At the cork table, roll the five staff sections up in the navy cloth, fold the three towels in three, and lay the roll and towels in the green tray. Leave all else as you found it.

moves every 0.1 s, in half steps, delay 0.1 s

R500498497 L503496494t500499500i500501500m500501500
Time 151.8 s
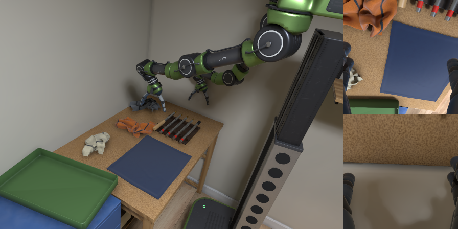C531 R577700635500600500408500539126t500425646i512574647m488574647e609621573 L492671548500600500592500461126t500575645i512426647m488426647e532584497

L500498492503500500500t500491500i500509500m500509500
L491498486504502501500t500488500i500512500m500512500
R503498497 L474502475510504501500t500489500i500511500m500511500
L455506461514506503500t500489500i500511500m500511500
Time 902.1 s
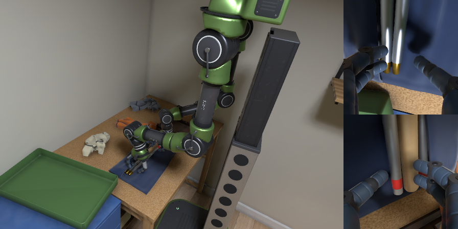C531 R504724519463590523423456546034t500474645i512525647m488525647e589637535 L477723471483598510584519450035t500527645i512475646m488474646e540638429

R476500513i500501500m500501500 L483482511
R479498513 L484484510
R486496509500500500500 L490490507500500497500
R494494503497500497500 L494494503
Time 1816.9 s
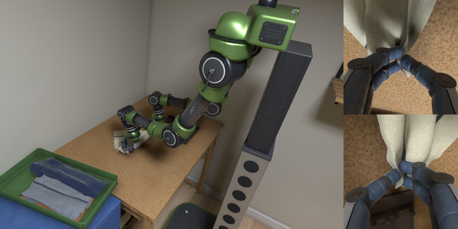C531 R495719555473595515418470548000t500492646i512506647m488505647e578650530 L462721506477597513584526452000t500508646i512495647m488494648e522646450

R499468501506500511500 L500466500509500514500
R499474501506500508500 L500474500506500511500
R500482500 L500482500
R500490500503500503500 L500490500501500504500
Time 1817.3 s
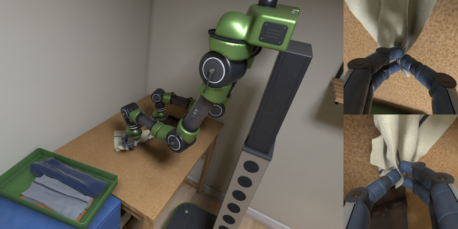C531 R494714555467593519420462547000t500493646i512506647m488505647e582651529 L461715507469593518581536454000t500508646i512495647m488494648e527648446

L501496499
hold
hold
hold
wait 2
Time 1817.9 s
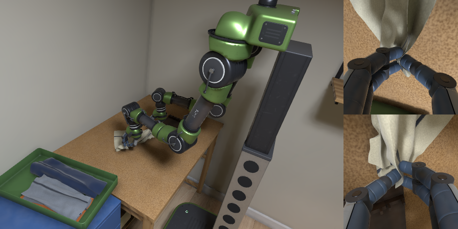C531 R494712555466592520421461546000t500492646i512505647m488505647e582651529 L461714507468593519580537454000t500507646i512495647m488494648e527649445

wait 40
R500494500500500503500 L499492501501500501500
R497488503501500504500 L496486501504500504500
R490474507506500508500 L490472504506500508500
R483462511507500513500 L486460506507500513500
R480448514510500516500 L482444510510500518500
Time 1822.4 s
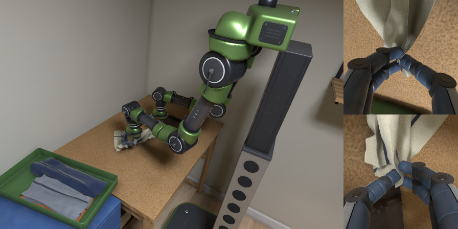C531 R493710556463590521422457546000t500492646i512505647m488505647e583651529 L459711507465591521579541455000t500507646i512495647m488494648e528649444

R479440516510500518500 L480438511511500520500
R479436516511500520500 L482432510513500521500
R482434516513500521500 L482430510511500523500
R485434513513500521500 L484430507511500523500
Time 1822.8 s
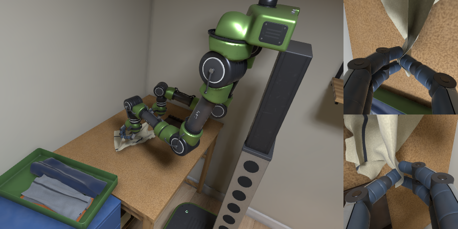C531 R488698560452584527428445542000t500492646i512505647m488505647e585651528 L455699510453584527573554458000t500507646i512495647m488494648e531650442

R487432510511500520500 L487430507511500523500
R490430507511500520500 L490430504513500521500
R492428506511500520500 L490428504511500520500
R494428506511500520500 L493426504510500518500
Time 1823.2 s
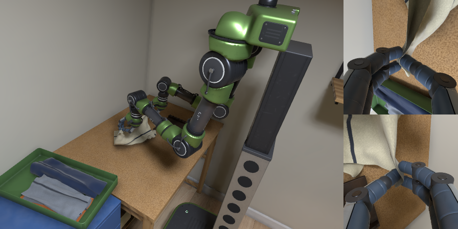C531 R486688561444577532434436539000t500493646i512505647m488505647e587652528 L453688511444577532567564462000t500507646i512494647m488494648e533650440

R496428504510500518500 L494426503510500518500
R496426504510500518500 L494426503510500518500
R497426503511500517500 L496426501511500520500
R497426503511500517500 L497426503511500520500
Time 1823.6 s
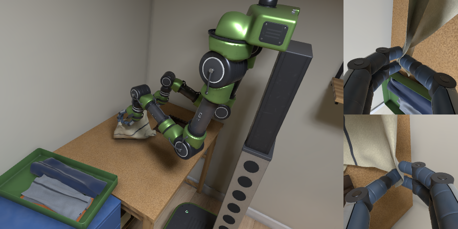C531 R485675562436568536441427534000t500493646i512505647m488505647e589652527 L451675512437568536559573466000t500507646i512494647m488494648e534651439

R499426501510500518500 L499426501510500518500
R500426500510500518500 L500426500510500518500
R501426499510500518500 L501428499510500518500
R503428497511500517500 L503428497511500517500
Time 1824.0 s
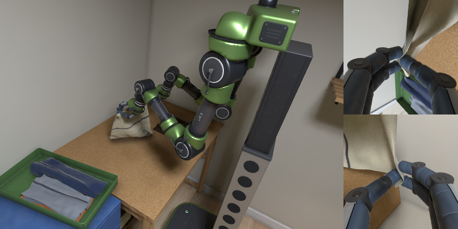C531 R484663563430559540449419530000t500493646i512505647m488505647e590652526 L451663512430559541551581471000t500507646i512494647m488494648e535651438

R507428496511500517500 L506428494510500516500
R511428494510500516500 L510428493510500516500
R514428491509500517500 L514428491509500517500
R516428490509502517500 L516428490509500517500
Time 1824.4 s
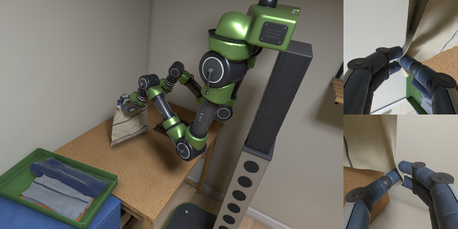C531 R485650562425549543457413525000t500493646i512505647m488505647e591652526 L451650512425549544543587476000t500507646i512494647m488494648e536651437

R520428489509502517500 L518428487509500517500
R523430486510500516500 L523430486510500516500
R525430486510500516500 L524432484510500516500
R524436484509500514500 L524436484509498514500
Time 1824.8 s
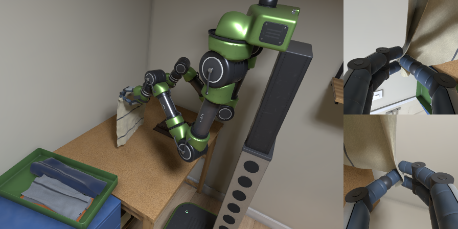C531 R488638560421539546466408520000t500493646i512505647m488505647e593652525 L454638510421540546535592480000t500507646i512494647m488494648e538652436

R523442486507500513500 L521442484507498513500
R518458490506500511500 L517456489504500510500
R514470491 L511470491504500507500
L507484496
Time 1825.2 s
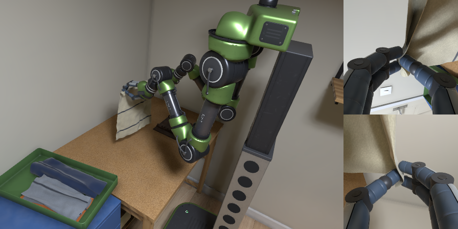C531 R491629558418532548473405516000t500493646i512505647m488505647e595652525 L458629508418532547528595484000t500507646i512494647m488495648e539652435

R504492496501500501500
hold
hold
hold
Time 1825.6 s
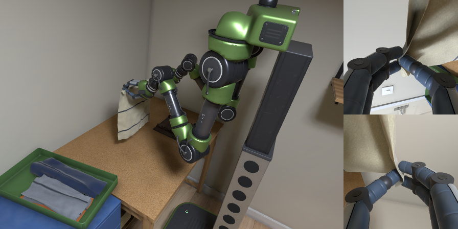C531 R491627558418531548474405516000t500493646i512505647m488505647e595652525 L458627507418531548527595485000t500507646i512494647m488495648e540652435

hold
hold
hold
hold
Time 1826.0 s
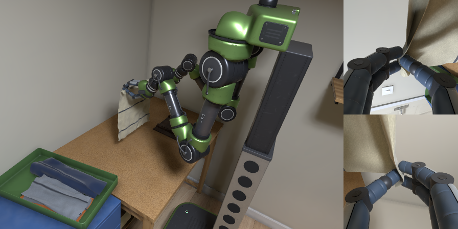C531 R491627558418531548474405516000t500493646i512505647m488505647e595652525 L458627507418531548527595485000t500507646i512494647m488495648e540652435

hold
R503498500
hold
hold
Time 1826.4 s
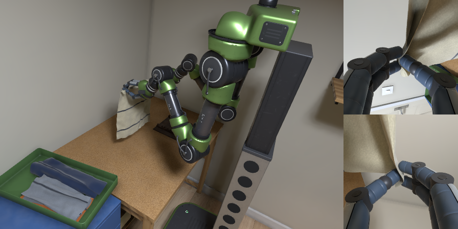C531 R491627558418531548474405516000t500493646i512505647m488505647e595652525 L458627507418531548527595485000t500507646i512494647m488495648e540652435

hold
hold
hold
hold
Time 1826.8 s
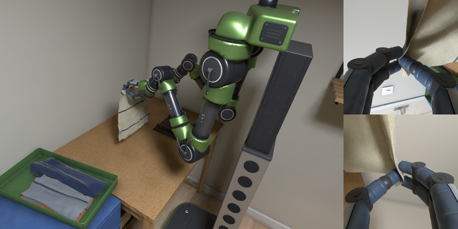C531 R491627558418531548474405516000t500493646i512505647m488505647e595652525 L458627507418531548527595485000t500507646i512494647m488495648e540652435

hold
hold
hold
hold
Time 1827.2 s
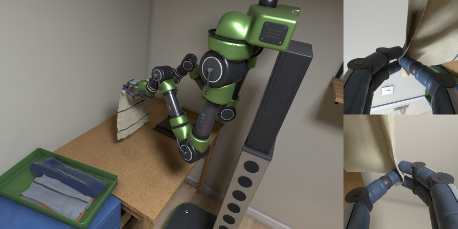C531 R491627558418531548474405516000t500493646i512505647m488505647e595652525 L458627507418531548527595485000t500507646i512494647m488495648e540652435

hold
hold
hold
hold
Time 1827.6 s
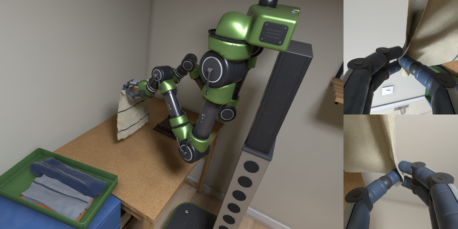C531 R491627558418531548474405516000t500493646i512505647m488505647e595652525 L458627507418531548527595485000t500507646i512494647m488495648e540652435

hold
hold
hold
hold
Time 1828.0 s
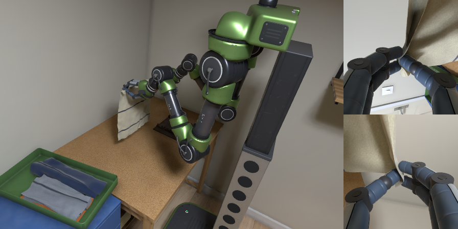C531 R491627558418531548474405516000t500493646i512505647m488505647e595652525 L458627507418531548527595485000t500507646i512494647m488495648e540652435

hold
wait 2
B500500502
B501499508
B501498517
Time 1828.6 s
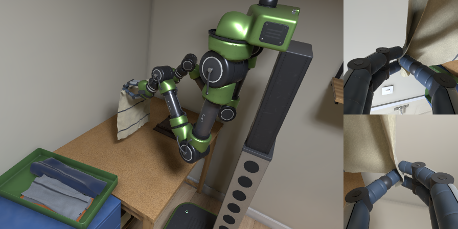C531 R491627557417531547474405515000t500493646i512505647m488505647e595652525 L458627506417531547527595485000t500507646i512494647m488495648e540652435

B502497527
B502497536
B503496545
B503495553
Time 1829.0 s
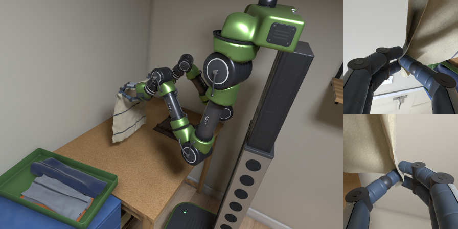C531 R483627550414531540472405513000t500493646i512505647m488505646e591652526 L455627497414531540528595488000t500507646i512494647m488495648e542652432

B504494560
B505494566
B505493571
B505492576
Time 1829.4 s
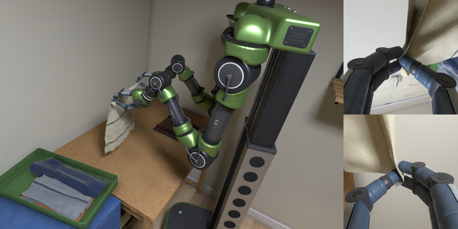C531 R469627532408531524471405508000t500493646i512505647m488505646e580652528 L451627474408531523530595493000t500507646i512494647m488495648e548652427

B506492579
L504498499499500501500 B506492582
B506493583
B506493583
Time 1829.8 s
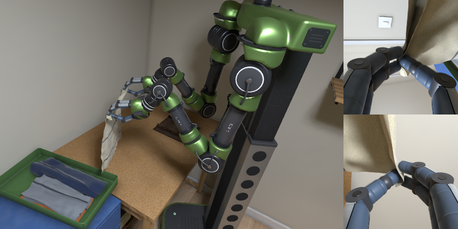C531 R456627506405531501469405501000t500493646i512505647m488505646e565652528 L452627446405531501531595500000t500507646i512494647m488495647e557652423

B506492582
B505492581
B505493578
B505493573
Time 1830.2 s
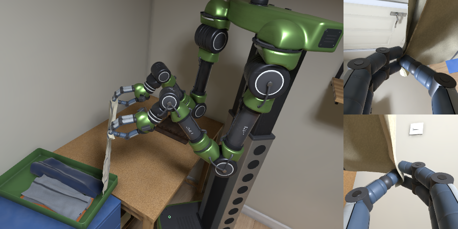C531 R450627476407531478470405493000t500493646i512505647m488505646e550652524 L460627417407531478530595507000t500507646i512494647m488495647e568652420

B505493568
B505494562
B504495555
B503495548
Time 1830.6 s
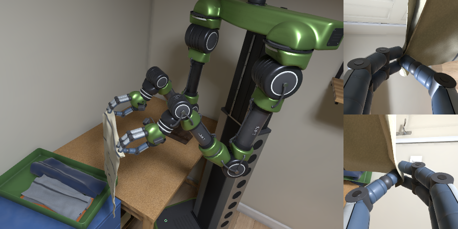C531 R450627452413531461472405488000t500493646i512505647m488504646e538652518 L472627396413531460528595513000t500507646i512494647m488495647e578652420

B502496540
B502497531
B502498521
B501499512
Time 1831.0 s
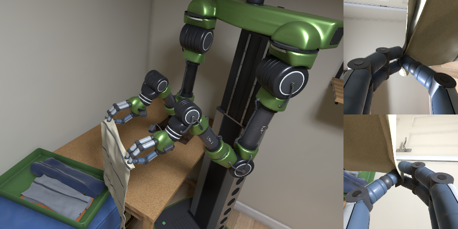C531 R452627439418531451474405485000t500493646i512505647m488504646e532652514 L480627385418531451526595516000t500507646i512494647m488495647e583652421

hold
hold
hold
hold
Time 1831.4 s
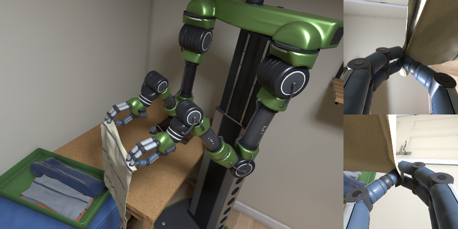C531 R453627437419531450474405484000t500493646i512505647m488504646e531652513 L481627384419531450526595516000t500507646i512494647m488495647e584652421

hold
hold
hold
hold
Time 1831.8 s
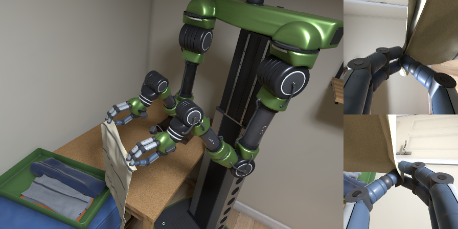C531 R453627437419531450474405484000t500493646i512505647m488504646e531652513 L481627384419531450526595516000t500507646i512494647m488495647e584652421

hold
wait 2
R496500501 L499500501
R489500500500498500500 L494500503500498500500
R476500499501494499500 L487500507501494499500
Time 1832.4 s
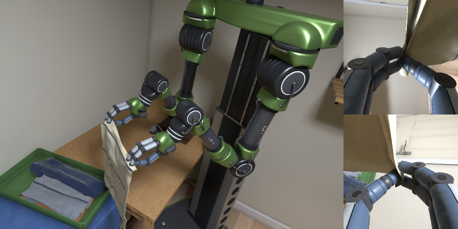C531 R452627437419531450474405484000t500493646i512505647m488504646e531652512 L481627384419531450526595516000t500507646i512494647m488495647e584652421

R465498499501492499500 L480500509501492499500
R452498500501490499500 L473500513501490499500
R443500500501488499500 L468500513501490499500
R439500499503488497500 L466500514504490499500
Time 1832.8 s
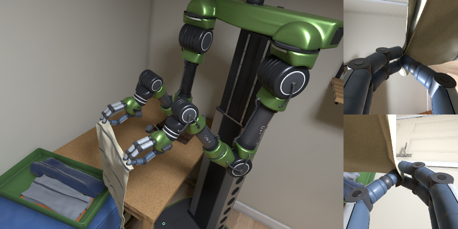C531 R446628436422532447474405482000t500493646i512505647m488504646e527652509 L477628385422532446526595518000t500507646i512494647m488495647e579651421

R438500497504488499500 L465500516504488499500
R438500497504488499500 L465500516504488499500
R439502496504488499500 L465500516503488497500
R439500496503488497500 L463500514503488497500
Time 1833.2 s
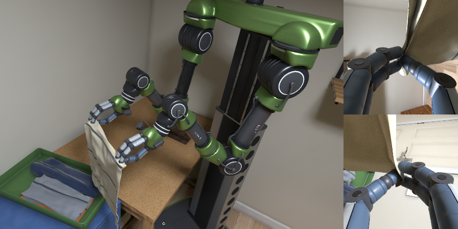C531 R436628436426534442474406479000t500493646i512505647m488504646e521651505 L472628387426534442526594522000t500507646i512494647m488495647e573650421

R439500496501488499500 L462500516503488497500
R438500497501486499500 L462502516504490499500
R439500496503486497500 L462500516503490500500
R439500496503486497500 L463500517503488500500
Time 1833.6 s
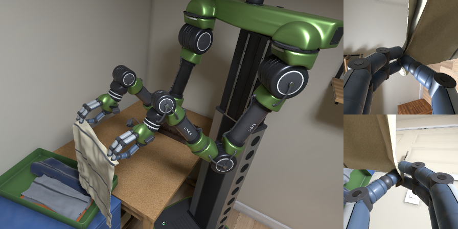C531 R424629435432536436475407475000t500493646i512505647m488504646e511649501 L464629390431536437525593526000t500507646i512494647m488495647e563647423

R441500495503488497500 L463500517503488500500
R441500495503488500500 L462500516503488500500
R439500493503488500500 L460500517503490500500
R439500493504488499500 L460500517503490497500
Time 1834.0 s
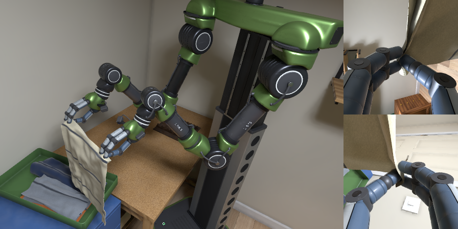C531 R414629434437538432475407472000t500493646i512505647m488504646e504646499 L458629392435537434524593528000t500507646i512494647m488495647e558645424

R439500493503488497500 L460500517503488497500
R439498493503486497500 L460500517503488497500
R439500493503486497500 L459502519504488499500
R441498492503486497500 L459500519504488499500
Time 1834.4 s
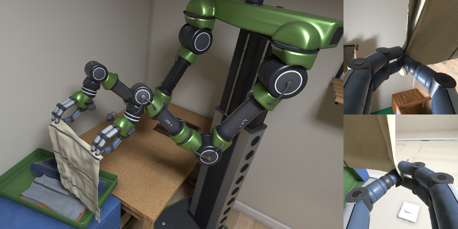C531 R402629432444540428476408468000t500493646i512505647m488504646e492641496 L450629395441539429523592532000t500507646i512494647m488495647e548641426

R441498492504488499500 L459500519504488499500
R441498492504488499500 L459500519503488497500
R441500492504488499500 L459500519503488497500
R441500492501486499500 L458500517504488499500
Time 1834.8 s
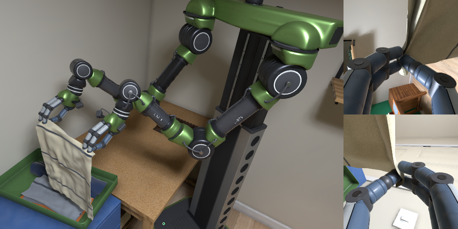C531 R392630431449542425477409464000t500493646i512505647m488504646e484636495 L443630398446541426522591535000t500507646i512494647m488495647e542637427

R441500489501486499500 L456500519504488499500
R441498489503486497500 L456500519504488499500
R441498489504486499500 L455500520504488499500
R441498489504486499500 L455500520504488499500
